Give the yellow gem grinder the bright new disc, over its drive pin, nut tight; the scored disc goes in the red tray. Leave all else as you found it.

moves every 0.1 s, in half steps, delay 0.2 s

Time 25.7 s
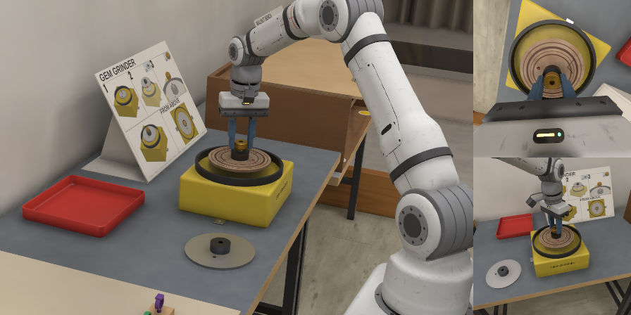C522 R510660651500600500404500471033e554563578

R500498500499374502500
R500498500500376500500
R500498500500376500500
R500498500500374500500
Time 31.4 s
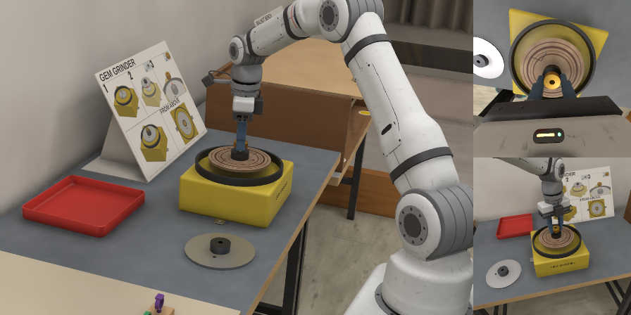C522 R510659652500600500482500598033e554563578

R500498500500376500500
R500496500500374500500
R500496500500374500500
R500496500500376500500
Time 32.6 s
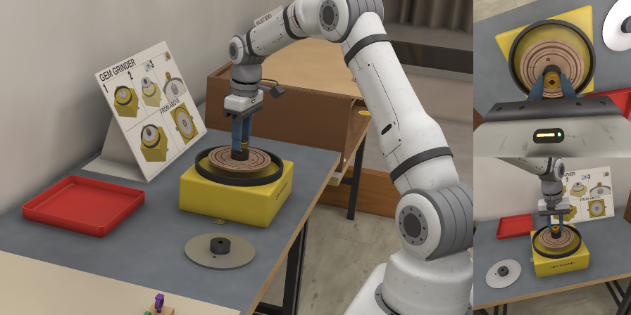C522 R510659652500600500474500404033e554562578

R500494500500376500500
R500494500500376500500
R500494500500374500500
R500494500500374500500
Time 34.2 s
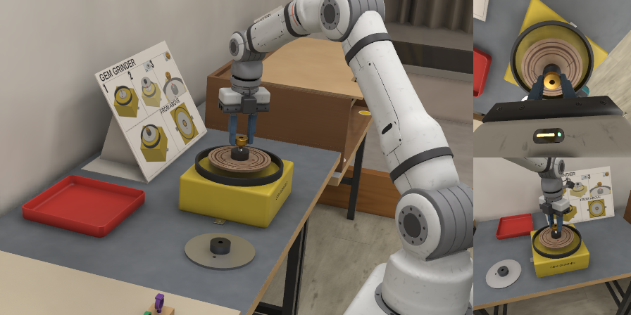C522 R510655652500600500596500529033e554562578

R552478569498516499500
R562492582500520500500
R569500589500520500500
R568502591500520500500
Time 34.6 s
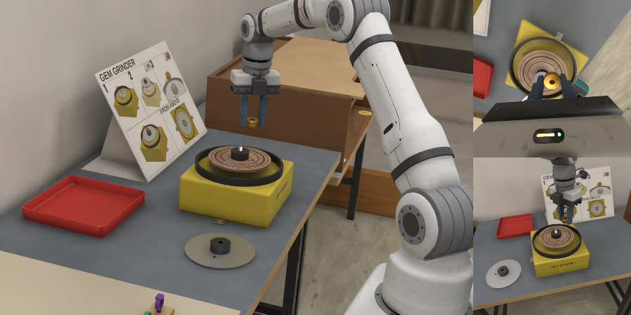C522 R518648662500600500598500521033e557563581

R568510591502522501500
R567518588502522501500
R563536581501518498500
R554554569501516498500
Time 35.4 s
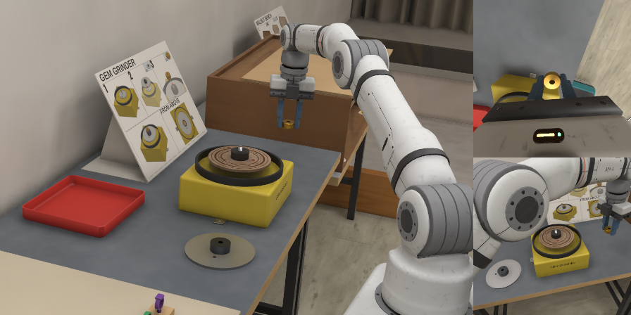C522 R542662694500600500600500496033e566592604

R500598500
R498592499
R498574499
R500554500
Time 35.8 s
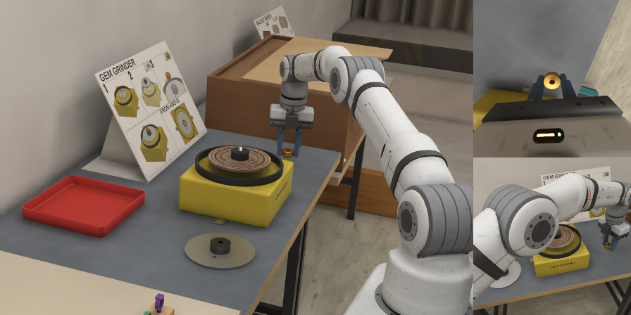C522 R543683696500600500600500495033e567601608

R500534500
R500526500
R500514500
hold
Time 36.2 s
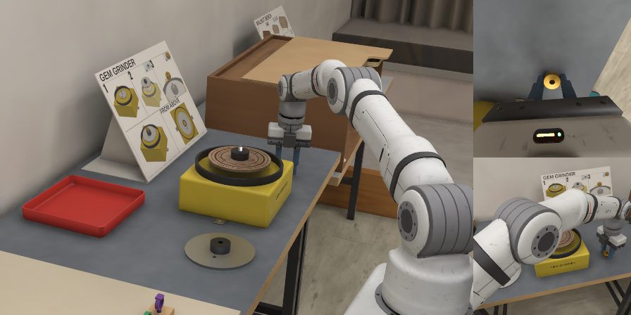C522 R543694696500600500600500495033e566608610

hold
R501500498500500500517
hold
hold
hold
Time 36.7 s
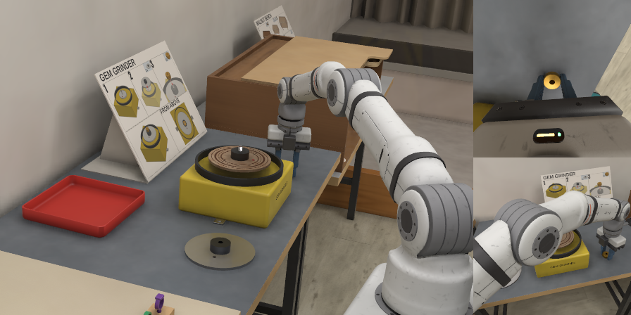C522 R543695696500600500600500495033e566608610

hold
hold
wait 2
R500472500
R500442500
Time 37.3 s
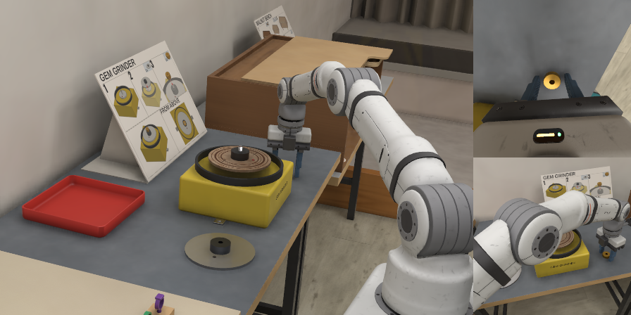C522 R543695696500600500600500495050e566608610

R500412500
R499398497
R494390492504498501500
R487390481508498502516
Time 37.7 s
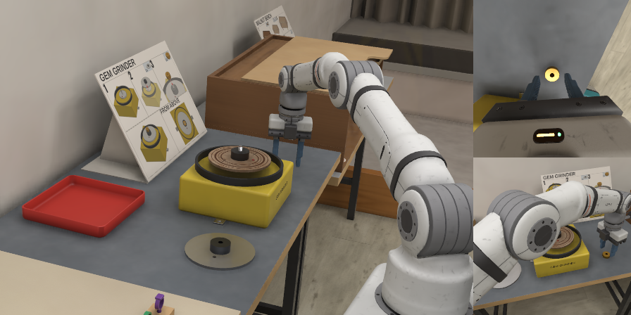C522 R543685696500600500600500495050e566603608

R475398465514494502500
R465414451520492504500
R453436435528490505500
R446454424534488504500
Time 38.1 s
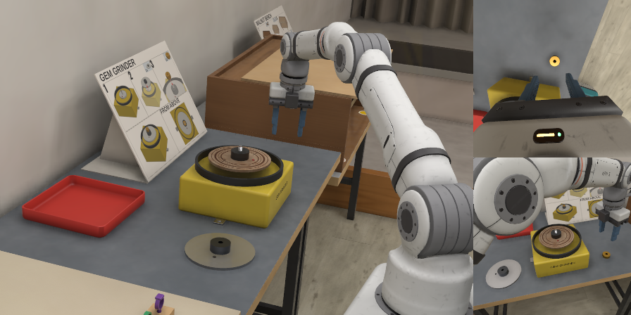C522 R539660691498600508600502498064e566578597

R442472419536486505500
R440486416537486503500
R440496416537488501500
R442496419537488501500
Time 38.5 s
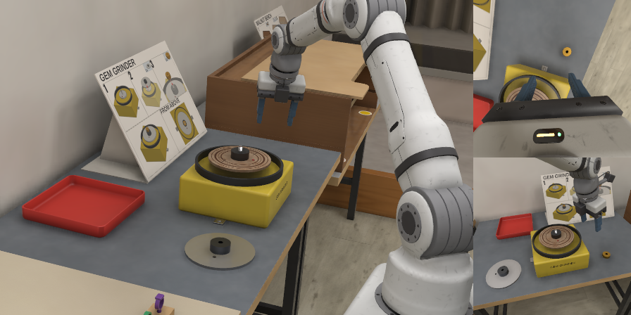C522 R529652677493596529600505506066e565560581

R451496430531490501500
R461496444525492500500
R466498454521494498500
R469504459519494500500
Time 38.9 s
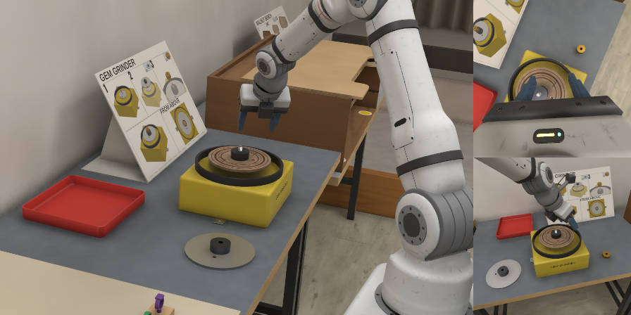C522 R518651661489585551599503516066e563548564

R475514465516496501500
R484518478510498501500
R492512491504498499500
hold
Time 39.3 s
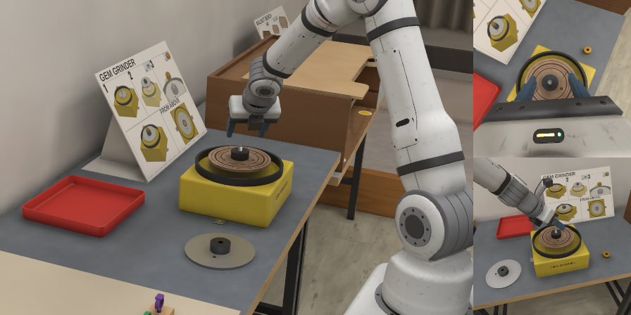C522 R512652652487577562598500520066e560546557

hold
hold
R498514508500500500491
R498526514
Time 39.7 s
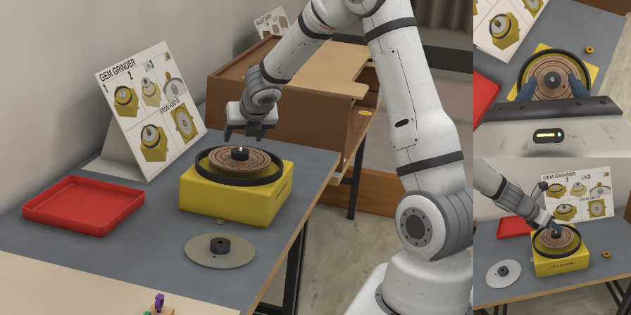C522 R511653650486576564598500521066e559546557

R497536516
R496534511
R498532506
R499526502
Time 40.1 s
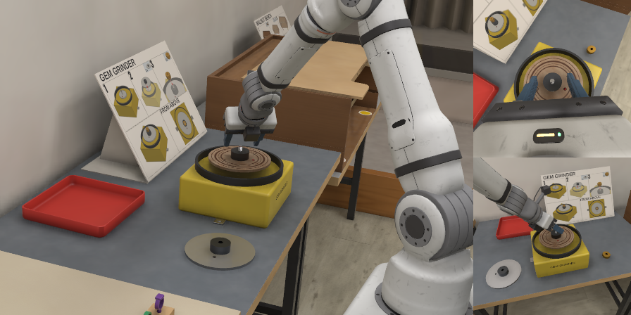C522 R510658653486576564598500521057e557548561

R500516500
hold
hold
R500500500500500500475
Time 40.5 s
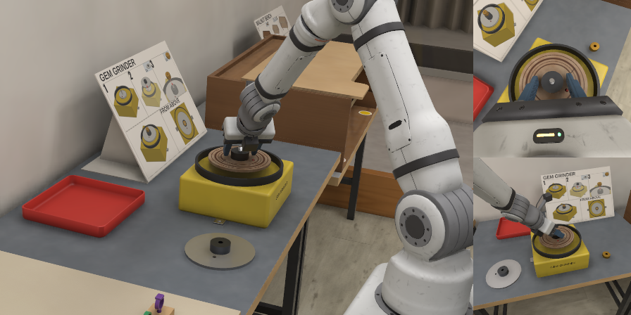C522 R510664653486576564598500521057e555551564

hold
hold
hold
hold
hold
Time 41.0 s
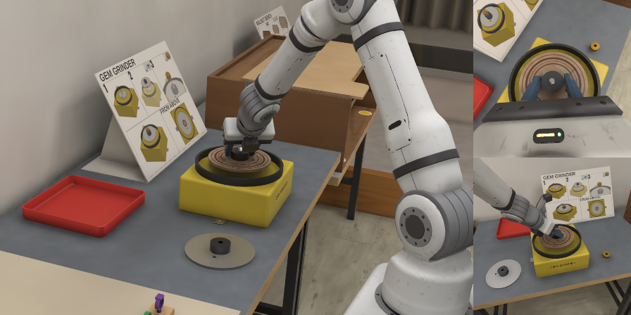C522 R510664653486576564598500521044e555551564

hold
hold
R500476500
R500454500
R500434500
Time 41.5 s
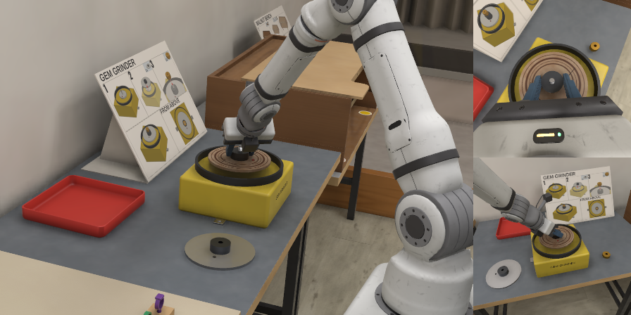C522 R510663653487576563598500521044e556551563

R499432497
R487436496502498501500
R468446490500496500500
R434466483500492500500
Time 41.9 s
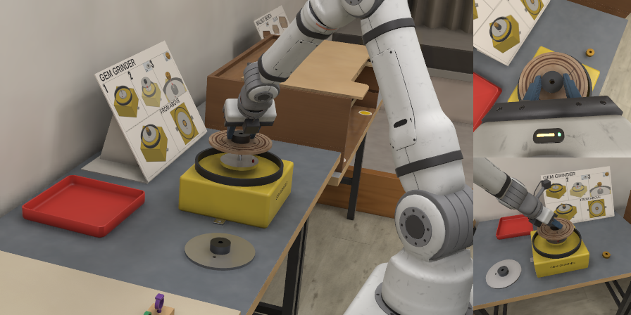C522 R509650653486576564598500522044e560546557

R405486476500486500500
R391498474502484501500
R388498471499484502500
R389496472499482502500
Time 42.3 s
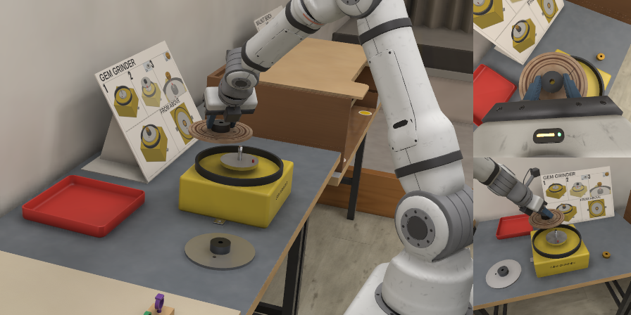C522 R491646649481576562596500530044e554547556

R388498471500482500500
R388498471502484501500
R388498471502484501500
R390496470499482502500
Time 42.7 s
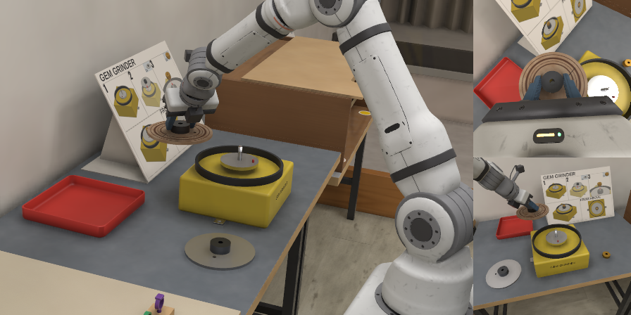C522 R471646643475576560592500540044e546551556

R389498472499482502500
R391506472500484500500
R393516473502484501500
R401534473502486501500
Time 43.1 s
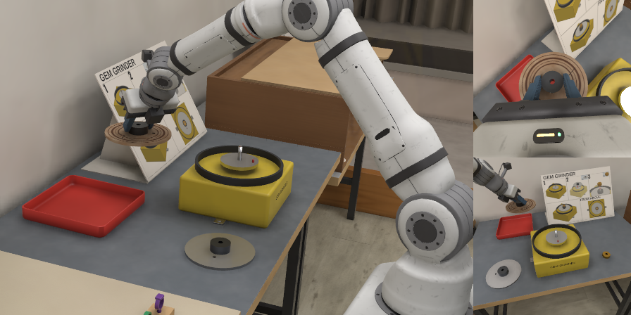C522 R448646637467576556587500550044e536557556

R413552477499486502500
R432572483499490502500
R453584489501492503500
R475592492
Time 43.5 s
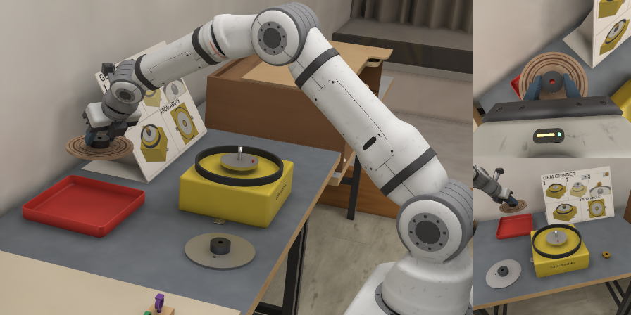C522 R428655632462576552581500559044e524569557

R487592496500498500500
R497580497
R501562498
R503532499
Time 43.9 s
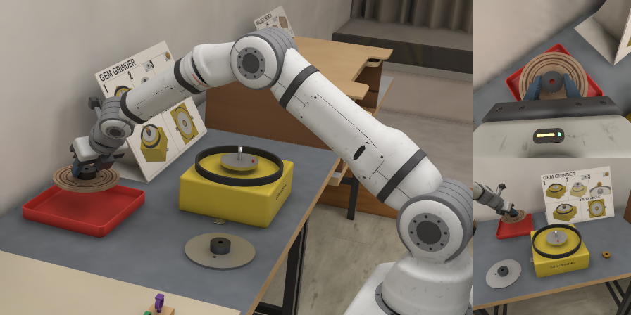C522 R422676630461576552579500561044e514583560

hold
hold
hold
hold
hold
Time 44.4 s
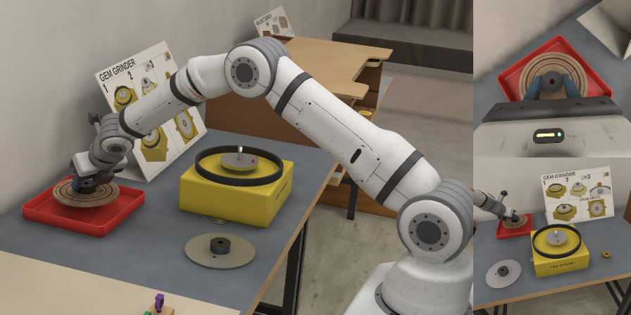C522 R422681630461576552579500561044e513585561

R502496501
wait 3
R501514498
R503530499
R501538498
R500532500
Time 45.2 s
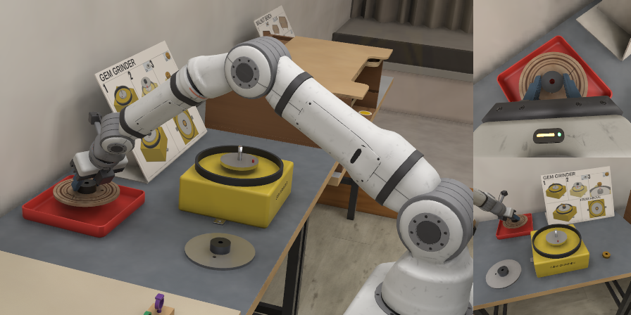C522 R422681630461576552580500561044e513586561

R501526498
R502520501
R502510501
hold
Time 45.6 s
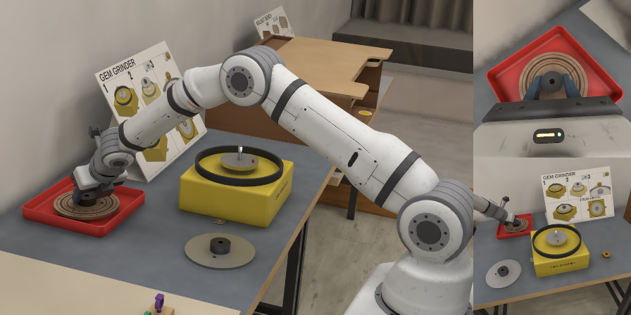C522 R422689630461576552580500561044e511590562

hold
R500500500500500500516
R500498500
hold
hold
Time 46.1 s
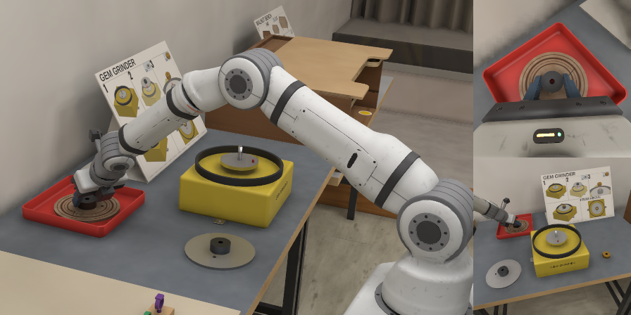C522 R423691630461576552579500561044e511591562

hold
hold
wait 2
R503470497499502502500
R511442493495506503506
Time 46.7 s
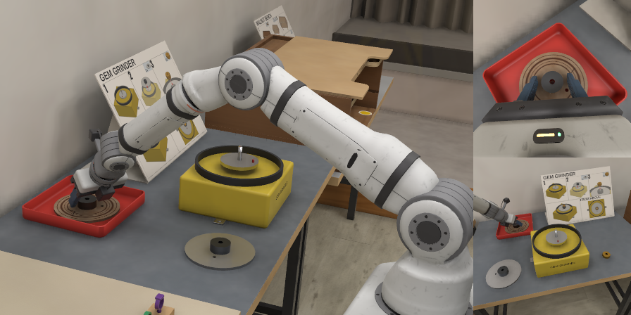C522 R423690630461576552579500561060e511591562

R536426480482520511500
R565436466465538516500
R588460454454554521500
R603486444447566521500
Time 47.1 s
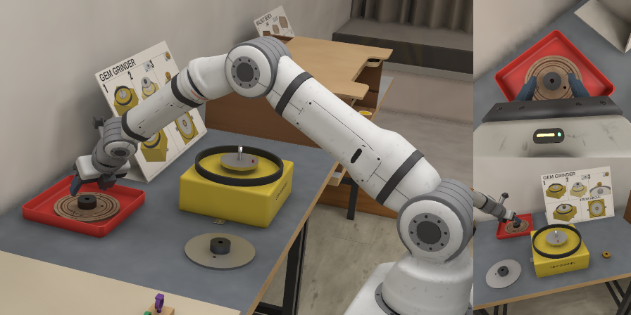C522 R427680628462578549585509552066e517578560

R610502442448572519500
R611504441449576515500
R611504441451578510500
R611506441452580506500
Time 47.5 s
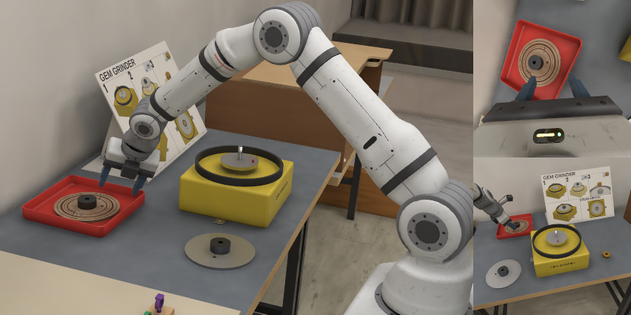C522 R448676617469588535594533501066e528564557

R611504441457582503500
R613504441461582498500
R613502441462584494500
R612504443465584491500
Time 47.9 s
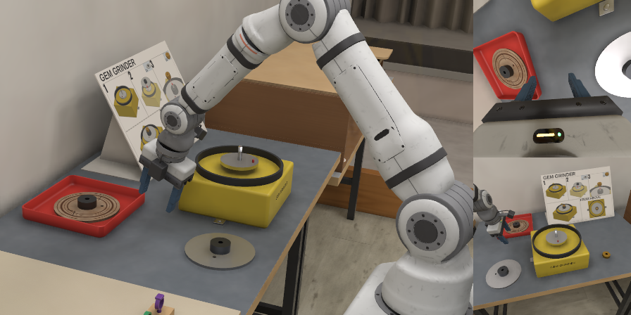C522 R468677606479595522579530447066e536557554

R610502444471584487500
R600506448476578484500
R573520462485556487500
R542536480492532491500
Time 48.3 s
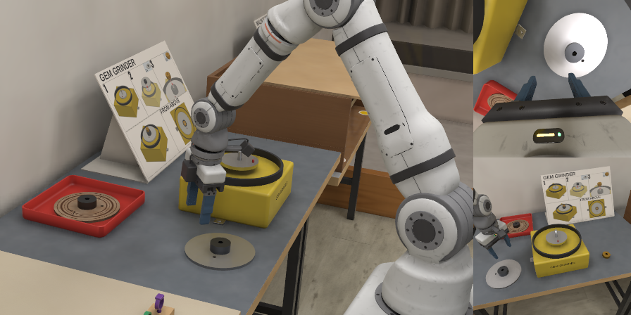C522 R491677595493599507535509407066e545550552

R518528491495514496500
R505512497
hold
hold
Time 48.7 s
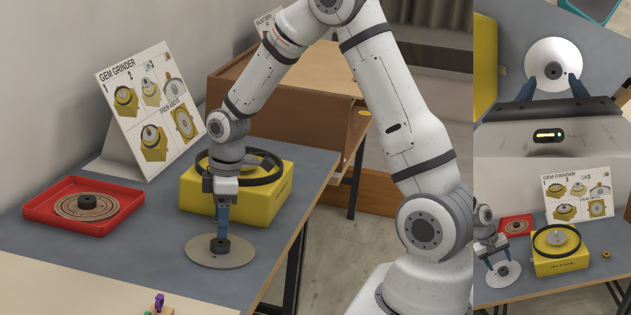C522 R501682589500600500508500400066e546550553

hold
hold
R503514499500500500491
R503530497
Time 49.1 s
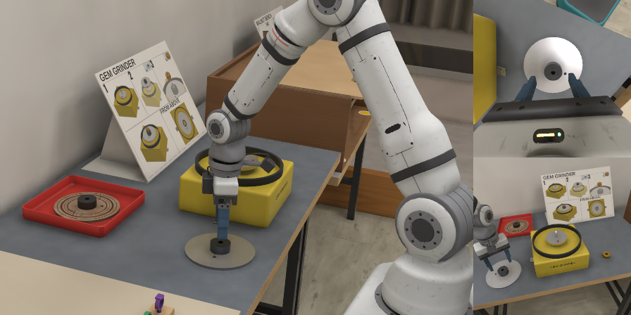C522 R501682589500600500508500400066e545550553

R501538498
R501534498
R501530498
R501528498
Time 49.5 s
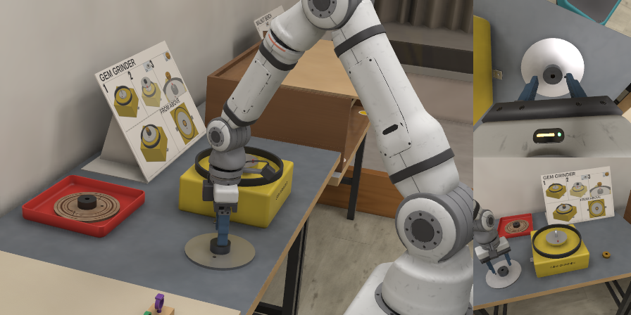C522 R502688589500600500508500400057e542553556

R500518500
hold
hold
R500498500500500500475
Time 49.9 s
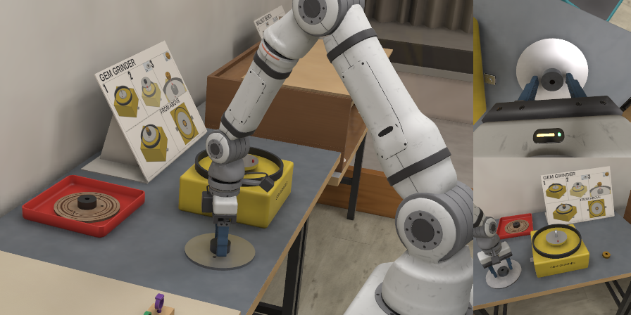C522 R502693589500600500508500400057e540555557

hold
hold
hold
hold
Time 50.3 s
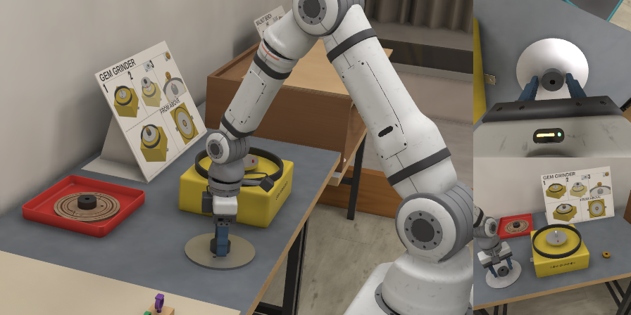C522 R502693589500600500508500400052e540555557

hold
hold
hold
R500472500
R500440500
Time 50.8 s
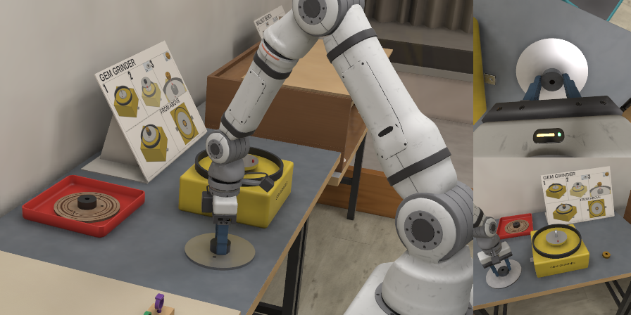C522 R502693589500600500508500400043e540555557

R500404500
R502386501500498500500
R502378513500492500500
R504384526500482500500
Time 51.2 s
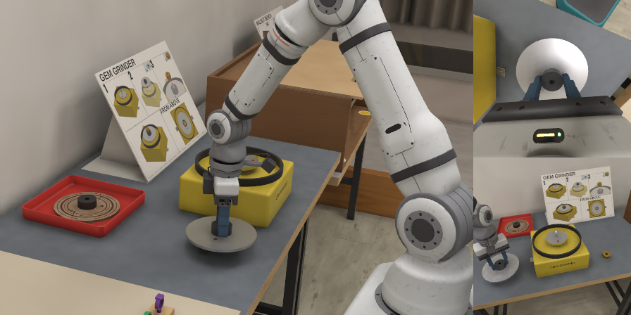C522 R502679589500600500508500400043e546550553

R509398551500464500500
R510416574500446500500
R514442595500432500500
R516466608502424501500
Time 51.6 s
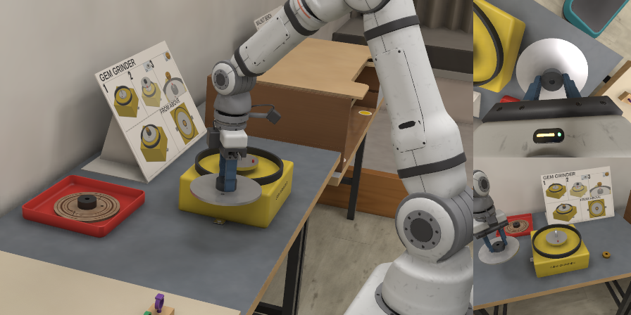C522 R503657596500600500527500404043e557542546

R517484614502418501500
R517494614502416501500
R518498615502416501500
R518498615502416501500
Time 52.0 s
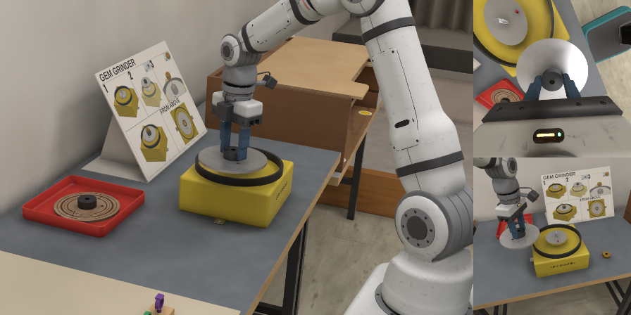C522 R506650619500600499574500433043e558545554

R517498614502418501500
R515500605502424501500
R511510579502442501500
R508518549500464500500
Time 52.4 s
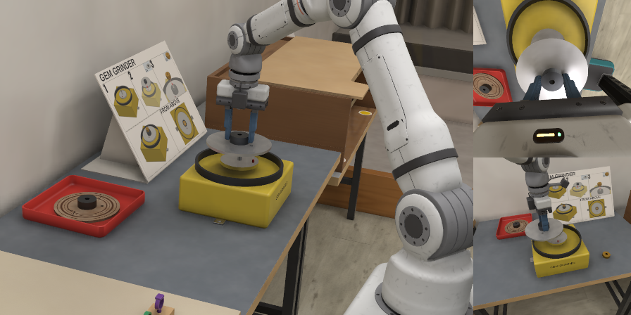C522 R509651643500600500599500486043e556554569

R502514520500484500500
R501504504
hold
hold
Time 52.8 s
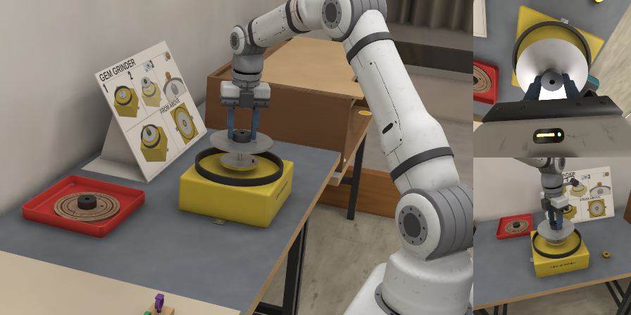C522 R511654652500600499600500509043e555561577

R500498500
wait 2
R499498497
hold
R500498500
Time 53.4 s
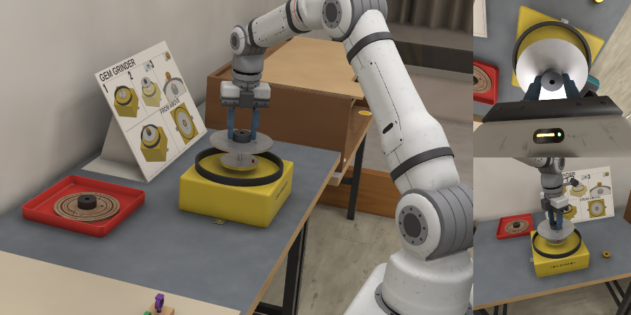C522 R511654652500600500600500509043e555561577

hold
hold
R498504499500498500500
R498510499
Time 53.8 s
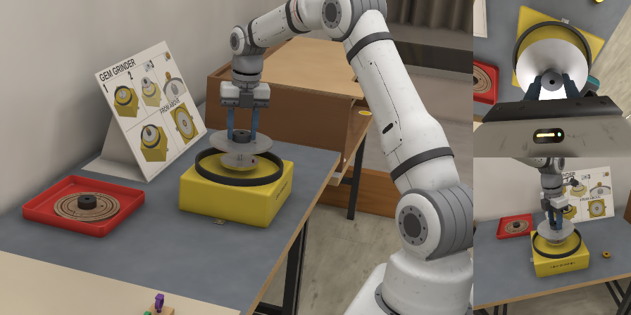C522 R510654652500600500600500508043e555561577

R498514499
R501512498
R501506498
hold
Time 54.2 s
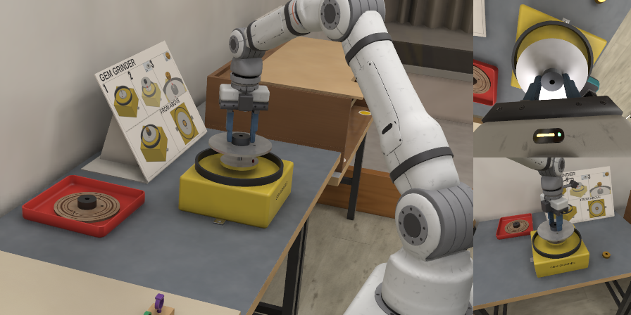C522 R510656652500600500600500509043e554562578

R500498500
hold
hold
R501504498
R501510498
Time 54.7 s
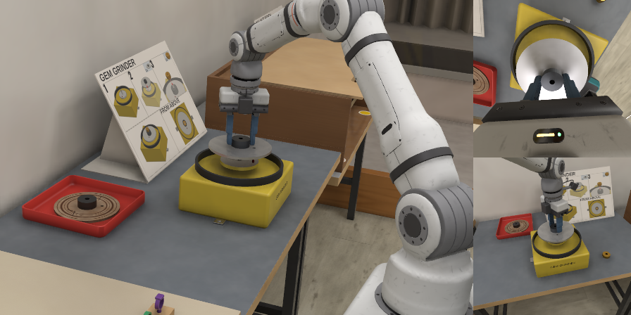C522 R510657652500600500600500509043e554562578

R500514500
R500512500
R500506500
hold
